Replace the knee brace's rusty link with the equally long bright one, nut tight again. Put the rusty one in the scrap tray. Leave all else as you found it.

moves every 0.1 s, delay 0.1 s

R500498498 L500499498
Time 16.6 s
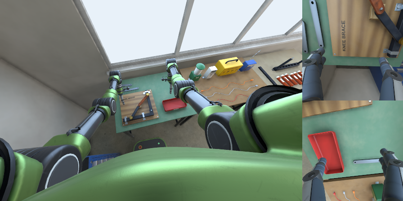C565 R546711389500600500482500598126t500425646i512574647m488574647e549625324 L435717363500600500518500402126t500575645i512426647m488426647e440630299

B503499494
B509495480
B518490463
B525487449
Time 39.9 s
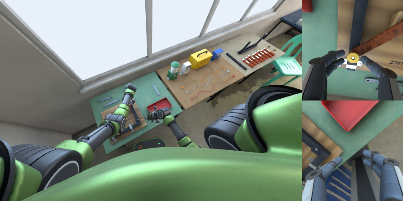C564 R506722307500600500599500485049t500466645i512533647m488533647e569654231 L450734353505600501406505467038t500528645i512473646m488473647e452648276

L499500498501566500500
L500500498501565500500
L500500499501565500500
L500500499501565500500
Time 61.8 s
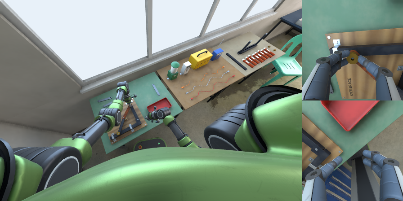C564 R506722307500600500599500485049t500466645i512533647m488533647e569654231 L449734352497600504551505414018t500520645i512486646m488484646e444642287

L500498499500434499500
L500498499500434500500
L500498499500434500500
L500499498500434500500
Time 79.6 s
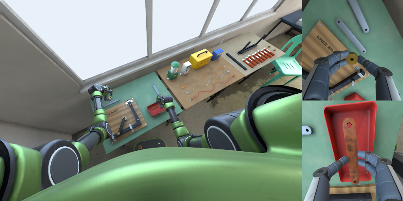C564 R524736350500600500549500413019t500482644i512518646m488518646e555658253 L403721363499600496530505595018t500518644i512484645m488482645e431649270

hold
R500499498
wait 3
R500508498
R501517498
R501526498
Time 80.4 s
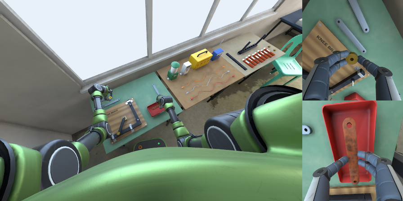C564 R524739349500600500549500413019t500482644i512518646m488518646e555658254 L403721363499600496530505595018t500518644i512484645m488482645e431649270

R501527499500501500500
R501525498
R500519499
R500511499
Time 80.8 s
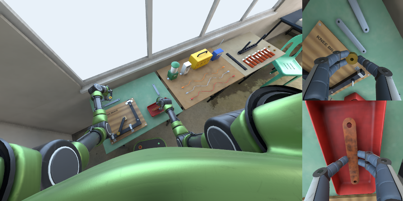C564 R525748349500600500548500413019t500482644i512518646m488518646e554658257 L403721363499600496530505595018t500518644i512484645m488482645e431649270

hold
hold
hold
R501500499t500516494i500484494m500484494
Rt500506498i500494498m500494498
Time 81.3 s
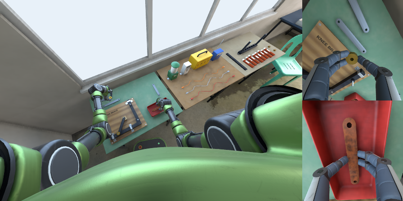C564 R525749349500600500548500413019t500482644i512518646m488518646e554658257 L403721363499600496530505595018t500518644i512484645m488482645e431649270

Rt500499500i500501500m500501500
R500498499t500498500i500502500m500502500
Rt500498500i500503500m500503500
Rt500497500i500504500m500504500
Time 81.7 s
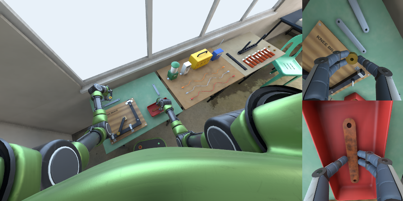C564 R525749349500600500548500412024t500479645i512520646m488520646e554658257 L403721363499600496530505595018t500518644i512484645m488482645e431649270

hold
Ri500503500m500503500
Rt500498500i500502500m500502500
Rt500498500
Rt500498501m500501500
R500494499t500498501
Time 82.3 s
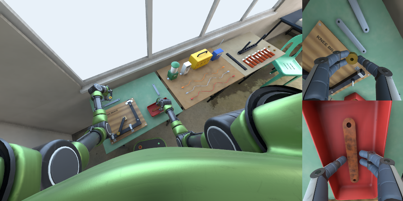C564 R525749349500600500548500412032t500476645i512524646m488524647e554658257 L403721363499600496530505595018t500518644i512484645m488482645e431649270

R500488499
R500484499
R501482499
R501479499
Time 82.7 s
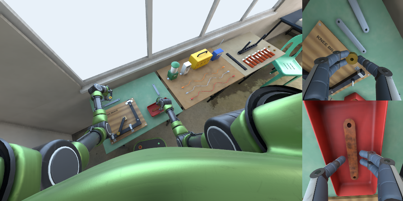C564 R524745349500600500548500412033t500474646i512524646m488525647e554658256 L403721363499600496530505595018t500518644i512484645m488482645e431649270

R501476500500499500500
R504474501500495500500
R509474502500490500500
R518479505500485500500
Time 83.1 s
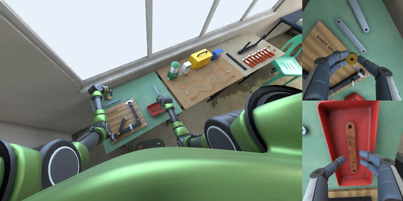C564 R525737349500600500551500414033t500474646i512524646m488525647e555658253 L403721363499600496530505595018t500518644i512484645m488482645e431649270

R526486508499481500500
R530492510500479500500
R530496511500478500500
R528499510500478500500
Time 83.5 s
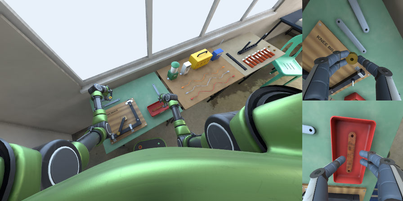C564 R534733352500600500569500428033t500474646i512524646m488525647e555658256 L403721363499600496530504595018t500518644i512484645m488482645e431649270

R527500510500477500500
R526502508500477500500
R526502508501477500500
R527502508500478500500
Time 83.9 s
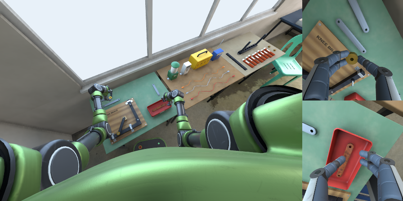C564 R543733356500600500586500449033t500474646i512524646m488525647e555657263 L403721363499600496530505595018t500518644i512484645m488482645e431649270

R527501508500478500500
R528501509500478500500
R529502509500478500500
R530502510500479500500
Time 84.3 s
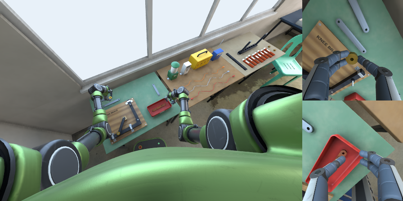C564 R552734359500600500597500474033t500474646i512524646m488525647e558656273 L403721363499600496530505595018t500518644i512484645m488482645e431649270

R531502510500480500500
R529502509500483499500
R525502507500487499500
R516500504500492500500
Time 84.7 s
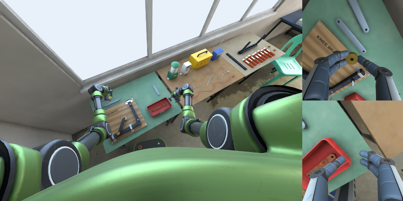C564 R563735362500600500600500497033t500474646i512524646m488525647e562653282 L403721363499600496530505595018t500518644i512484645m488482645e431649269

hold
hold
hold
hold
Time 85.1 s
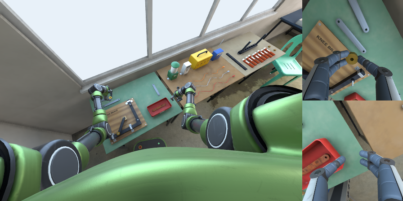C564 R566735363499600500600501502033t500474646i512524646m488525647e563652284 L403720363499600496530505595018t500518644i512484645m488482645e431649269

B501498504
B506494515
B512489531
B518483546
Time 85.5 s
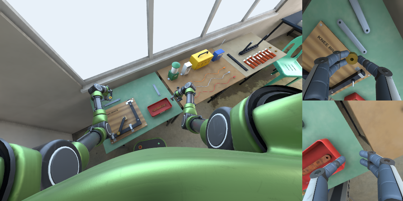C564 R566735364500600500600500502033t500474646i512524646m488525647e563652287 L403720364499600496530504595018t500518644i512484645m488482645e431649271

B523479557
B527476565
R501501500 B528475568
B527476567
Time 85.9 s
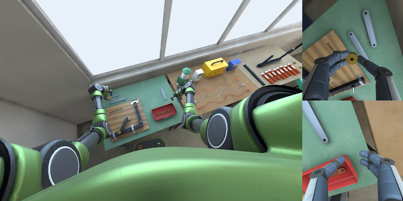C564 R565735364500600500600500502033t500474646i512524646m488525647e562652288 L403721364499600496530505595018t500518644i512484645m488482645e431649270

B524478562
B520481553
B515486539
B509492524
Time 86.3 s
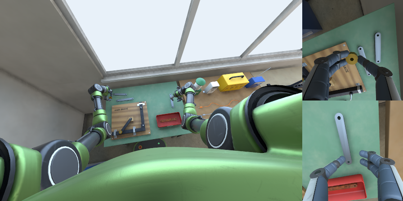C565 R565735363500600500600500502033t500474646i512524646m488525647e562652284 L403721362499600495530505595018t500518644i512484645m488482645e431649268

hold
hold
hold
hold
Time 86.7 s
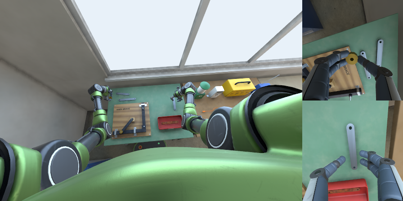C565 R566735363500600500600500502033t500474646i512524646m488525647e563652283 L403720363499600496530504595018t500518644i512484645m488482645e431650269

hold
hold
R501508500i500501500m500501500
R501516499
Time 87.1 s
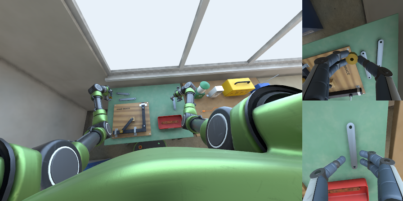C564 R566735363500600500600500502033t500474646i512525646m488525647e563652284 L403721363499600496530505595018t500518644i512484645m488482645e431649270

R501523498500500499500
R500526498
R500526499500499499500 L500499498
R500524500
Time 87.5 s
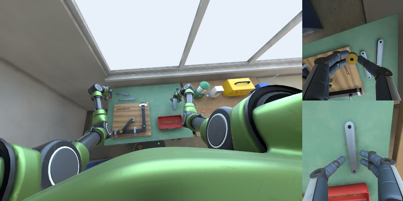C564 R566744364500600500600500502034t500474646i512525647m488526647e564650289 L403720363499600496530504595018t500518644i512484645m488482645e431649270

R500520500
R500515499
R500508499
R500503498
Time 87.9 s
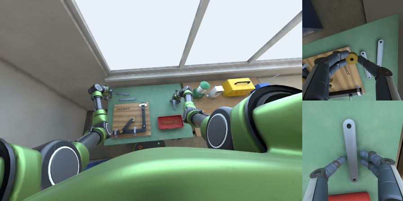C565 R566750364500600499600500503034t500474646i512525647m488526647e565648293 L403721363499600496530505595018t500518644i512484645m488482645e431649269

Rt500499500
hold
Rt500498500
Rt500503500i500496500m500496500
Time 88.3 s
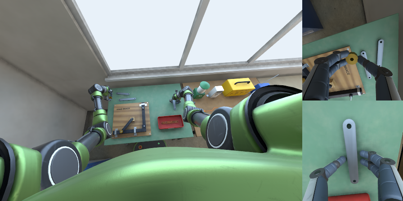C564 R566751364500600500600500503034t500474645i512525646m488525646e565648294 L403721363499600496530504595018t500518644i512484645m488482645e431649270

Rt500504500m500495500
Ri500495500
Rt500504500i500495500m500495500
Rt500504500i500495500m500495500
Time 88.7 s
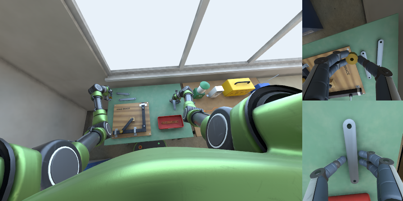C564 R566751364500600500600500503028t500476645i512522646m488521646e565648294 L403721363499600496530504595018t500518644i512484645m488482645e431649270

Rt500504500i500496500
Rt500504500i500501500m500498500
Rt500504500i500501500m500501500
Rt500499500i500499500m500499500
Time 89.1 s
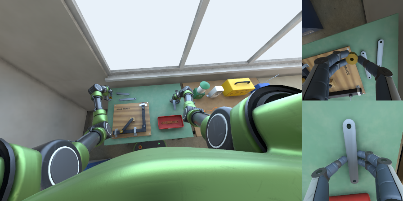C564 R566750364500600500600500503024t500479645i512520647m488519647e565648294 L403721363499600496530504595018t500518644i512484645m488482645e431649270

Rt500507498i500493498m500493498
Rt500515494i500487496m500487496
Rt500521491i500483494m500483494
hold
R500498498
R500494498
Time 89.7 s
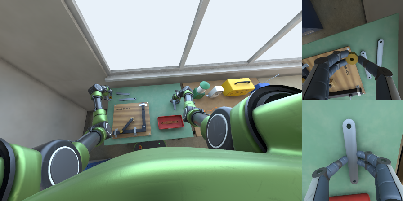C564 R566751364501600500600499503019t500481644i512517646m488517646e565648293 L403721363499600496530505595018t500518644i512484645m488482645e431649270

R500491499
R500488499
R500486499
R500483499
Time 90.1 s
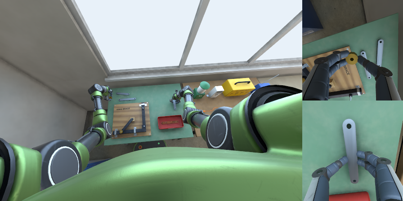C565 R566748363501600500600499503019t500481644i512517646m488517646e564649290 L403720363499600496530505595018t500518644i512484645m488482645e431649269

R500480499
R500477499
R499473499
R497470498500501500500
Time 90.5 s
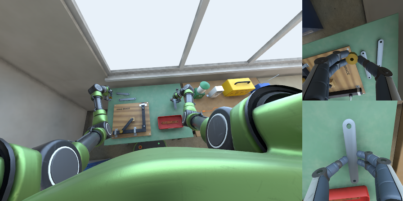C565 R566742364501600500600499503019t500481644i512517646m488517646e563651286 L403721363499600496530505595018t500518644i512484645m488482645e431649269

R491464497500502500500
R483461494500503500500
R468465490500504500500
R453473486500504500500
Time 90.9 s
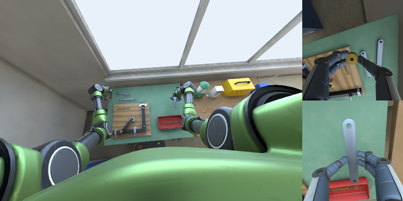C565 R562730362501600500600499500019t500481644i512517646m488517646e560654279 L403720363499600496530505595018t500518644i512484645m488482645e431649269

R442484483500505500500
R437493482500506500500
R435498482500506501500
R434500482500506501500
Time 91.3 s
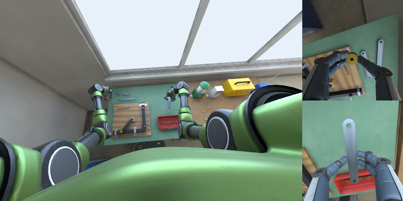C564 R542725357501600500600499494019t500481644i512517646m488517646e555656270 L403721363499600496530505595018t500518644i512484645m488482645e431649269

R434501482500507501500
R434501481500507501500
R435501481501507501500
R435501481501507501500t500518493m500484494
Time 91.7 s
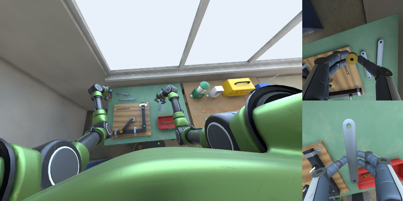C564 R519726351501600499599499486019t500481644i512517646m488517646e552657264 L403721363499600496530505595018t500518644i512484645m488482645e431649269

R435500481501507501500 Lt500477490i500517493m500518493
R435500482500507501500
R435500482500507501500
R434501482500507501500
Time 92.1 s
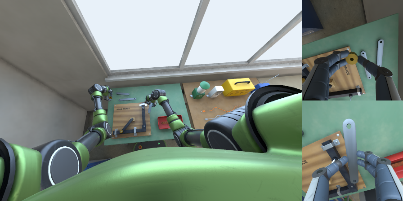C564 R496726345501600500597499477019t500481644i512517646m488517646e549657265 L403721363499600496530505595018t500518644i512484645m488482645e431649270

R435501481500506501500
R435500481500506501500
R439500482500505501500
R443500483501505501500
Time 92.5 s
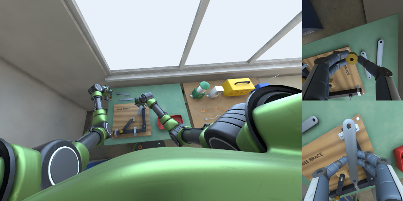C564 R473727339501600499595499470019t500481644i512517646m488517646e542656268 L403721363499600496530505595018t500518644i512484645m488482645e432649269

R450500485
R456499487500503501500
R464499490
R472499492500502501500
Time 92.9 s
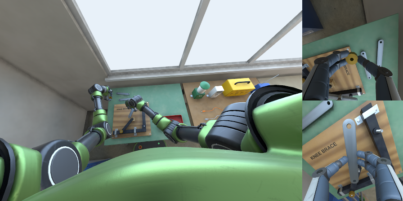C564 R456728334501600500594499466019t500481644i512517646m488517646e534653272 L403721363499600496530505595018t500518644i512484645m488482645e432649269

R484499494
R493498497
hold
hold
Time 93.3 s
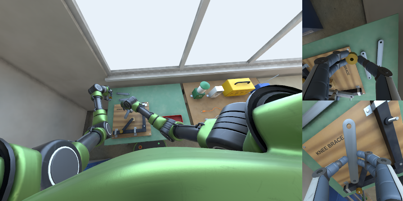C564 R450728333500600500594500465019t500481644i512517646m488517646e532653273 L404721363499600496530504595018t500518644i512484645m488482645e432649269

hold
R501498499
B499501499
B497503491
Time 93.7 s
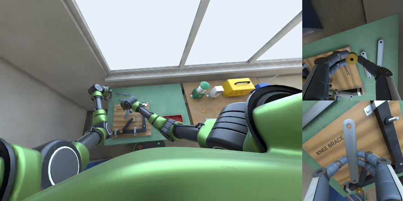C564 R450728333500600500594500465019t500481644i512517646m488517646e532653273 L403721363499600496530505595018t500518644i512484645m488482645e432649269

B492509477
B486515461
B481520448
B478524438
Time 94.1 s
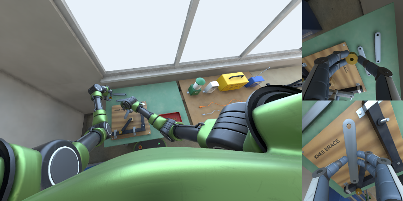C565 R450728332500600500594500465019t500481644i512517646m488517646e531653271 L403721362499600495530505595018t500518644i512484645m488482645e431650268

B476527433
B476527431
B477526434
B480523441
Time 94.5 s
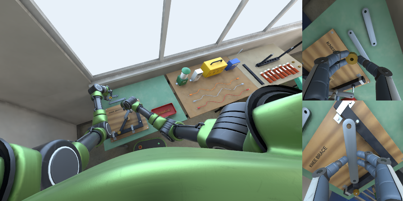C564 R450728333500600500594500465019t500481644i512517646m488517646e532653274 L403720364499600496530504595018t500518644i512484645m488482645e432649271

B484518453
B489512467
B494506482
hold
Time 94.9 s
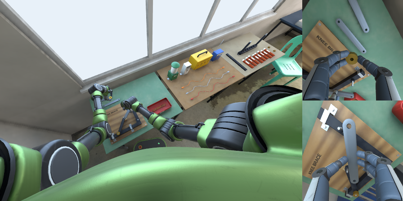C564 R450728334500600500594500465019t500481644i512517646m488517646e532653274 L404721364499600496530504595018t500518644i512484645m488482645e432649271

hold
hold
hold
hold
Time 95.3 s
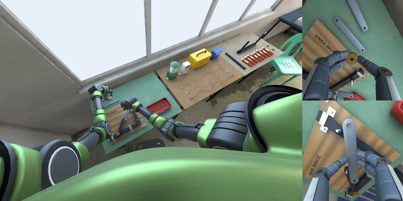C565 R450728333500600500594500465019t500481644i512517646m488517646e531653272 L403721363499600495530505595018t500518644i512484645m488482645e431649269

R496500499
R491502500
R488504502500499500500
R487504503
